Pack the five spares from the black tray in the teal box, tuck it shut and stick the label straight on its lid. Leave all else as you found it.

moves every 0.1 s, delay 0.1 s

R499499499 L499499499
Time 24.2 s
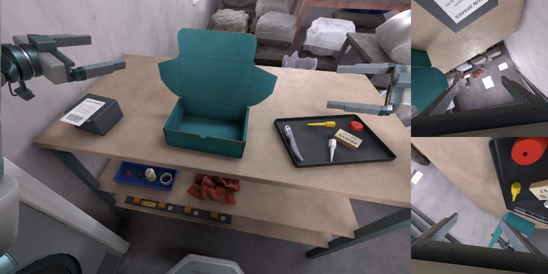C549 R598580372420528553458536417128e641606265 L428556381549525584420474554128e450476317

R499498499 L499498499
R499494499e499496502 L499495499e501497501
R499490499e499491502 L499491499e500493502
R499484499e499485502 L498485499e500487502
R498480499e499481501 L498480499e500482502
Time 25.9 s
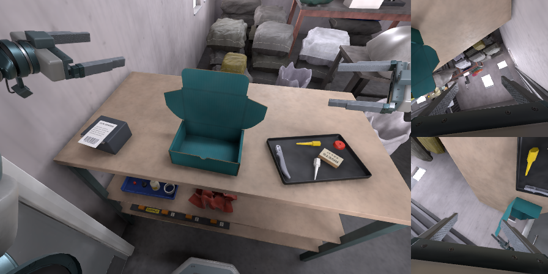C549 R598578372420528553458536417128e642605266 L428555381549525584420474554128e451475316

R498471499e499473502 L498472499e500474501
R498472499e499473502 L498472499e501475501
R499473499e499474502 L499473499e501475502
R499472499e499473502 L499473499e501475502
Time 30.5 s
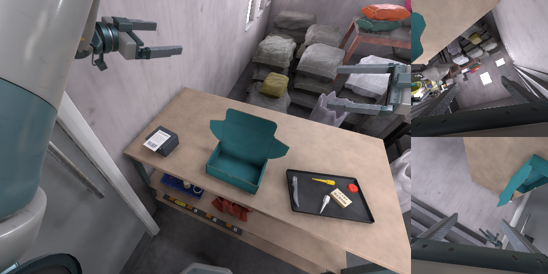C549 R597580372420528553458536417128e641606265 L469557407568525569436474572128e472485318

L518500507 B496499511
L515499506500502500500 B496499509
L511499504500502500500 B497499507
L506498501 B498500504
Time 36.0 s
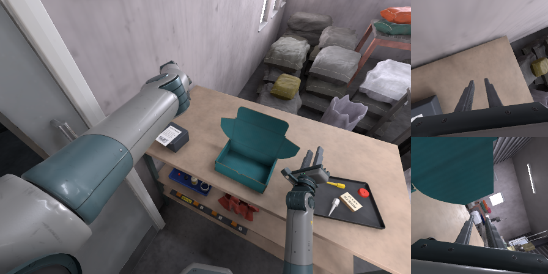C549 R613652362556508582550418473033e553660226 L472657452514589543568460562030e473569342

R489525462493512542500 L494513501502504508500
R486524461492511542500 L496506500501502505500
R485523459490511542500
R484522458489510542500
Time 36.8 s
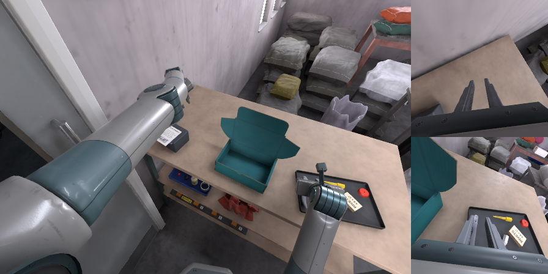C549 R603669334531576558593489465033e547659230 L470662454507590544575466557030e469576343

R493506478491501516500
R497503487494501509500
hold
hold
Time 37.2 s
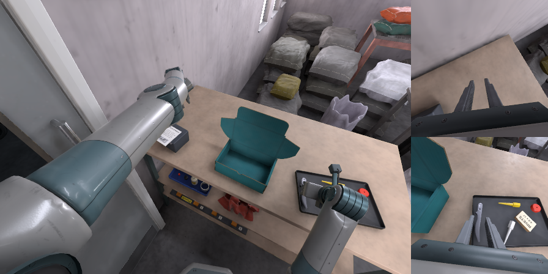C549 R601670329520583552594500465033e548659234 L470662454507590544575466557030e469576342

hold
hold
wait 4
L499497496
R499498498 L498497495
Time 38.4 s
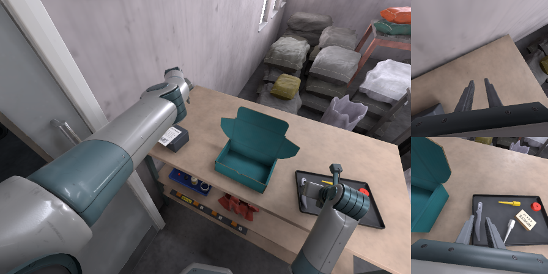C549 R601670329519584551593500464033e549659234 L470662453507590544574466557030e471575342

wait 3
Le496509499
Le496514498
Le496516497
Le496515497
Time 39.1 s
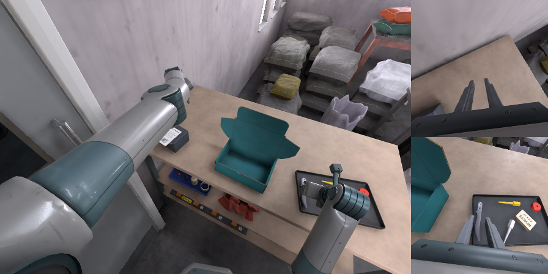C549 R601670329519584551593500464033e549659234 L469662453507590544574466558030e471578341

Le494514498
Le493514498
L499498498e492514497
Le491514498
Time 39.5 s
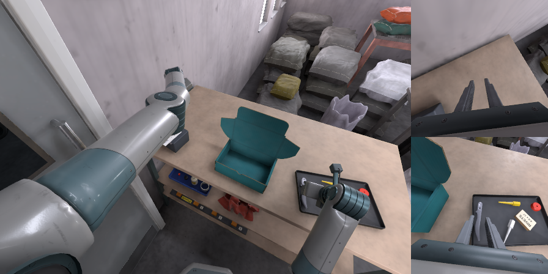C549 R601670329519584551593500464033e549659234 L470662453507590544575466558030e471581340

hold
Le490511499
Le489511499
Le488512499
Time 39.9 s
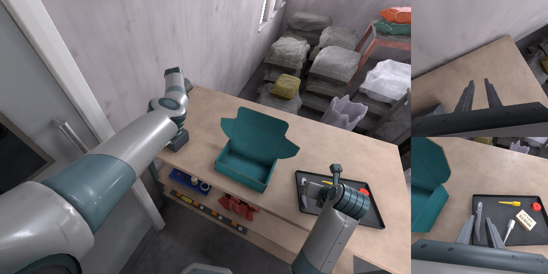C549 R601670329519584551593500464033e549659234 L470662453507590544574466558030e470585339

Le488510499
Le487509500
Le486509499
hold
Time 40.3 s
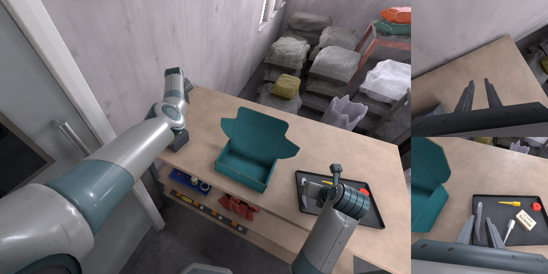C549 R601670329519584551593500464033e549659234 L469662453506590544574466558030e467591338

Le486506501
Le484506501
hold
Le485505501
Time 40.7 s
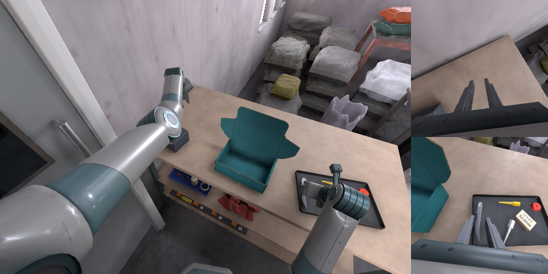C549 R601670329519584551593500464033e549659234 L469662453506590544574466558030e464593338

Le485503501
Le482503502
hold
Le488499502
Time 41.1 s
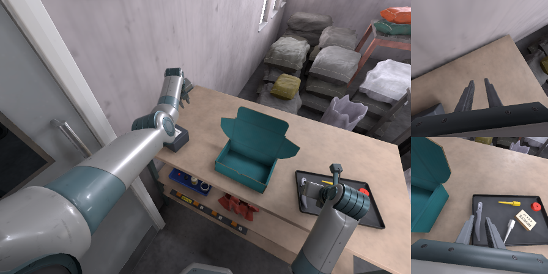C549 R601670329519584551593500464033e549659234 L470662453506590544575466558030e460596338

hold
hold
hold
hold
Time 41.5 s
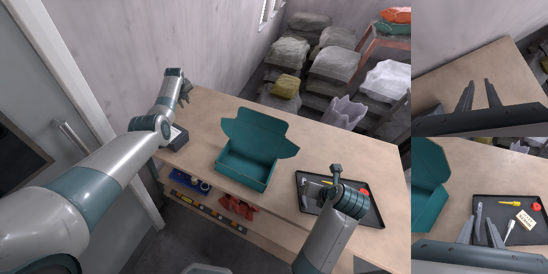C549 R601670329519584551593500464033e549659234 L470662453507589544574466558030e458597338

R503505505500500500494
R505511510
R507518513501499500500
R507520512
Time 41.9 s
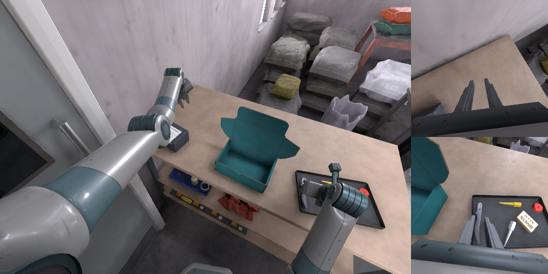C549 R603674332519584551593500464027e550659235 L470662453507589544574466557030e458596338

R505519508
R502516504500500499500
R500513500
R499510499
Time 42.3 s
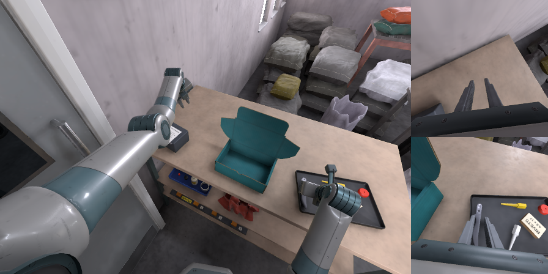C549 R604680334519584551594500465027e550659234 L470662453507589544574466557030e457596338

hold
hold
R500500499
hold
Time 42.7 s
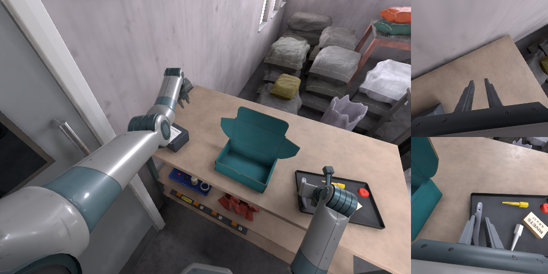C549 R604681334520584551594499465027e550659233 L470662453507590544574466557030e457596338

hold
hold
R500499499500500500492
hold
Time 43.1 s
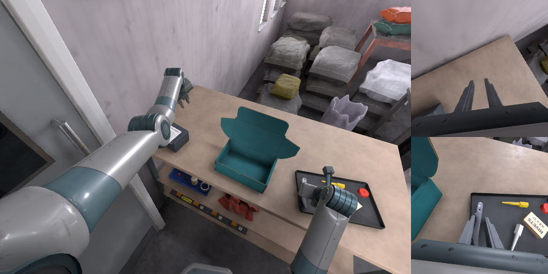C549 R604682334520584551594500465027e550659233 L470662453507590544574466557030e458596338

hold
R500499499500500500492
hold
R500500499500500500494
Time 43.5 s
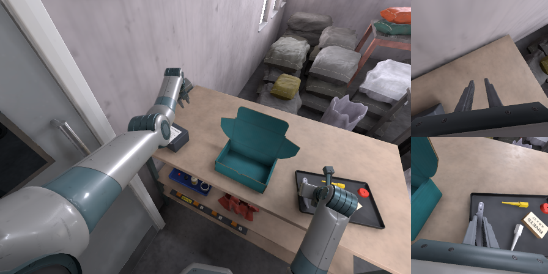C549 R604681334520584551594500465015e550659233 L470662453507589544574466557030e458596338

hold
R499500499500500500494
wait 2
R500489500
R499477500
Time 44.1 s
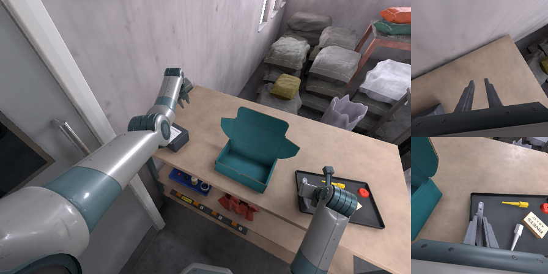C549 R604681334520584551594499465014e550659233 L470662453507590544574466557030e458596338

R492463503500498500500
R481458505500495500500
R463461511500491500500
R447468515500488500500
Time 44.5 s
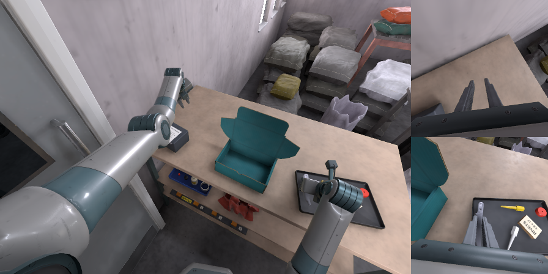C549 R601672335519584551594499467014e551659238 L469662453507590544575466557030e457596338

R437473519500485501500
R433476521500484501500
R432479524500484501500e497495521
R433483526499485500500e498494522
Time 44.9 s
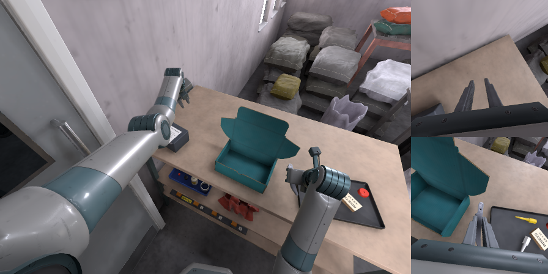C549 R582662341510584553598499482014e546658244 L470662453507590544574466557030e458596338

R435487530499485500500e505494524
R437490534500486501500e505493528
R438494538500487501500e503492531
R440497540500488501500e508491533
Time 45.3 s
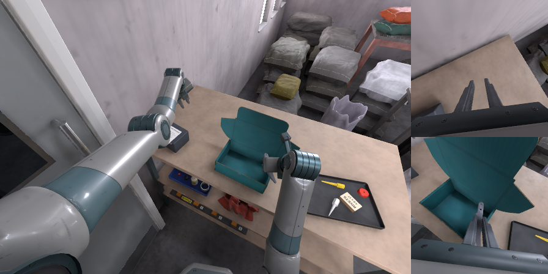C549 R560657351502585553600499499014e547656252 L470662453507589544574466557030e458596338

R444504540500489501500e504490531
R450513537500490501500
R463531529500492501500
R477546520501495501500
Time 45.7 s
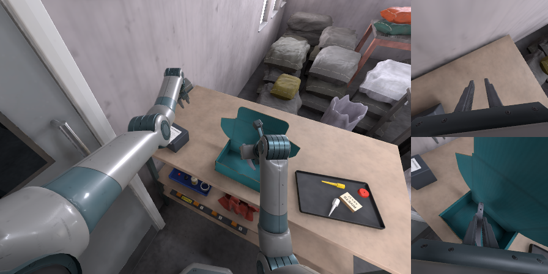C549 R541658365494585552599499512014e547653262 L470662453507590544574466557030e458597338

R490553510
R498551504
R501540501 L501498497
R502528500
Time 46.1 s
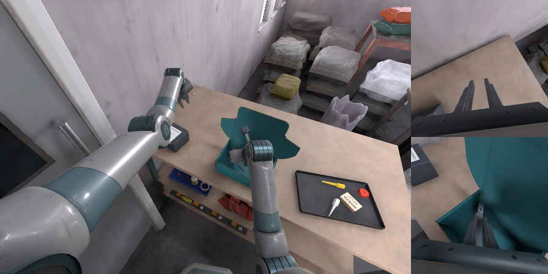C549 R535676370491585552599500517014e548654257 L470662453507590544574466557030e458597338

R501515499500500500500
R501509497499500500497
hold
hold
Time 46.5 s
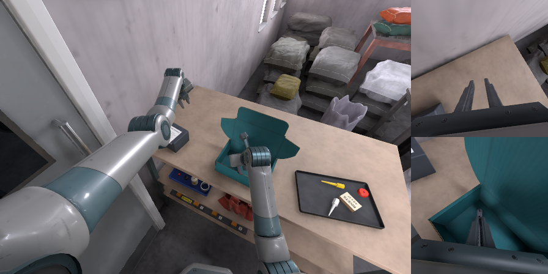C548 R535679371491584554599500517000e548655257 L470662453507589544574466557030e458596339

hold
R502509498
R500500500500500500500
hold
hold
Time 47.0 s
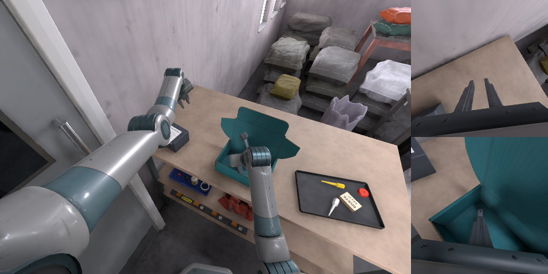C549 R535679371491584554599500517000e548655256 L470662453507589544574466557030e458596339

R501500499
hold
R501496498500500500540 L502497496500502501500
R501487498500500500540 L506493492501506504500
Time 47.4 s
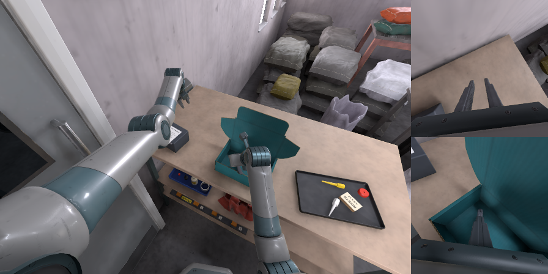C549 R535679371491584554599500517000e548655256 L470662453507590544574466557030e458596338

R501473499500500500540 L511488488500512508500
R503455499500500500522 L516484483499520515500
R508446496 L519481480497527520500
R520450490500499500500 L522482476495531522500
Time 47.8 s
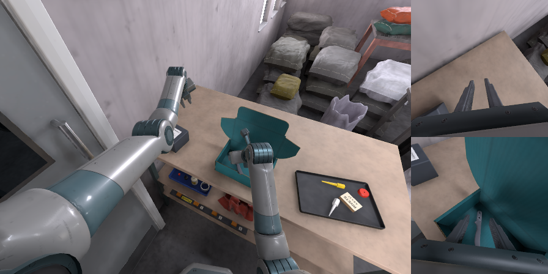C549 R535669371491584554599500517059e548653260 L474658449504590543586476544030e462601335

R534462483500498500500 L524482475495532522500
R548478477500497500500 L524482472495533521500
R554489474 L524483470496533517500
R553496475499497500500 L523483467500530511500
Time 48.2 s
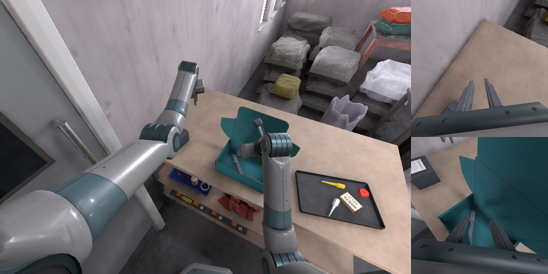C549 R544658366490584554598500519059e554653262 L480653442496592538599498514030e466602333

R548499477 L520484464504528505500
R546501477500497500500 L518485459507528500500
R549502476500497500500e533503481 L516486451508529496500
R555503473500497500500e536502479 L515486444508531493500
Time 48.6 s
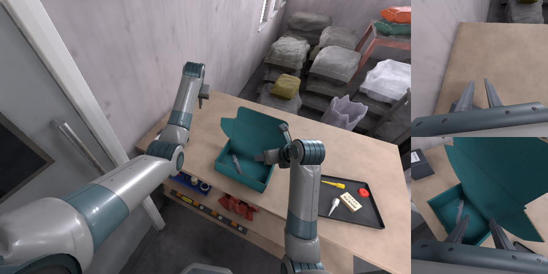C549 R561657358488584553598500522059e565655257 L488648431501591542597508479030e467615325

R559504472500497500500e538500476 L514487438509531490500
R561507471500496499500e541499473 L511487435509531488500
R561508471500496499500e541497472 L509489433508531487500
R560510471500496500500e540496471 L506490436508529488500
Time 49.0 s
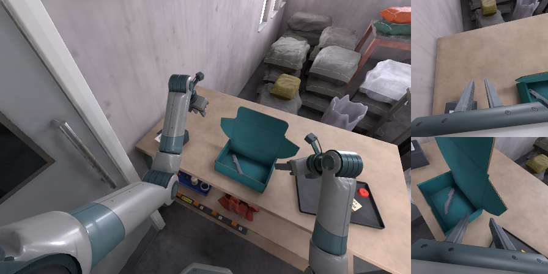C549 R581659349486584553597500526059e578655248 L493643411526585547584504446030e461633310

R560511471500496500500e538494470 L504491442507526489500
R561511471500496500500e537493471 L503493452506521491500
R561511471500495499500e536491471 L501495465504515493500
R561511471500496499500e534489473 L500497478502510495500
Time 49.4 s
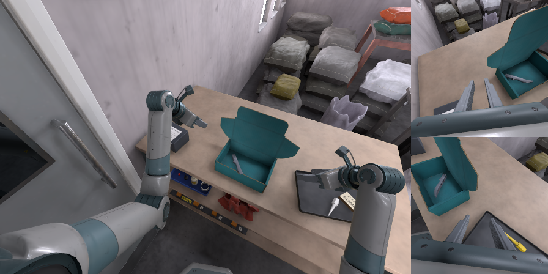C548 R602663340483584552595501531059e591654238 L495640392550576542564501423030e455643298

R560511471500496499500e533488474 L499498489
R560512471500496500500e532487476 L499498495500502499500
R560511471500496500500e531486478 L499499498
R558510471500496500500e529485481
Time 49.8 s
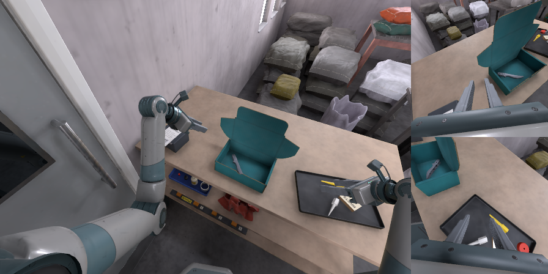C548 R625668329479584551593501537059e605649226 L495640386556573539557500418030e453645295

R552509474500496499500e526486485
R543507478
R531505485500498499500
R519502490
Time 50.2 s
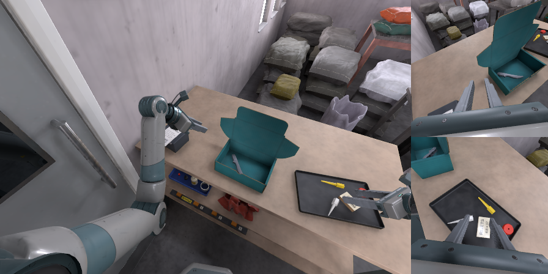C548 R641671322477584550591501541059e612645222 L495640386556573539557500418030e452645295

R509501495
hold
hold
hold
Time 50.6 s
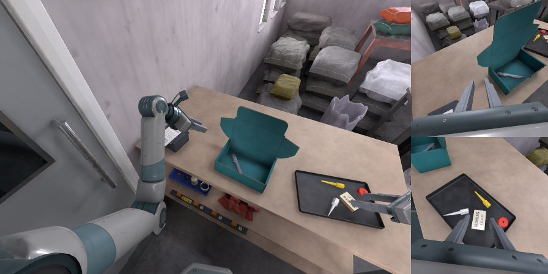C548 R646672319477584550591500541059e614644221 L495640386556573539557500418030e452645295

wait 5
R498498499 L499500500
L499500501
hold
hold
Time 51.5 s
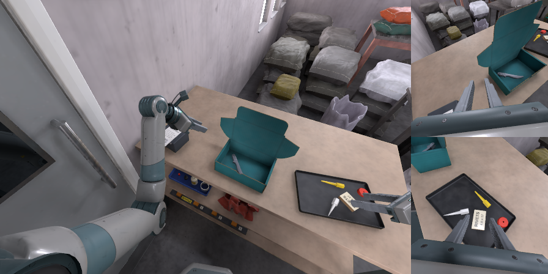C548 R646672319477584550591500541059e614644221 L495640387556573539557500418030e453645295

hold
R497505505500500500496
R496511511
R495519513
R496522511
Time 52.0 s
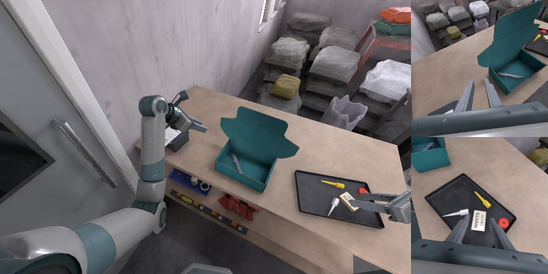C548 R645674322477584549591500541059e613644223 L495640387556573539557500418030e452645296

R497521506
R498517502
R499510500
hold
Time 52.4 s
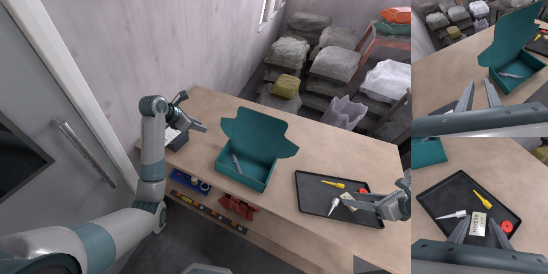C549 R645681324477584549591501541055e612645223 L495640387556573539557500418030e452645295

hold
hold
hold
R499498499500499500497
hold
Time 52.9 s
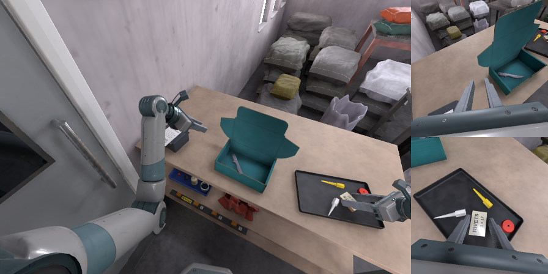C548 R645682324477584550591500541055e611645223 L495640387556573539557500418030e452645295

R499498499500500500497
hold
R499499499500500499497
hold
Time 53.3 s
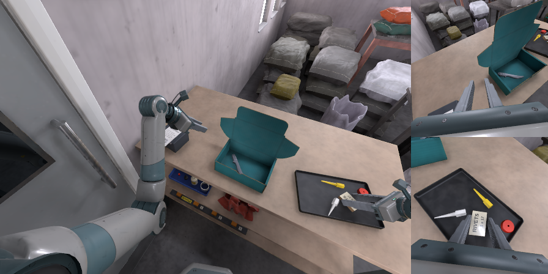C548 R645682324477584549591501542049e612645223 L495640387556573539557500418030e452645295

R499499499500500500497
hold
R499498500500500500497
hold
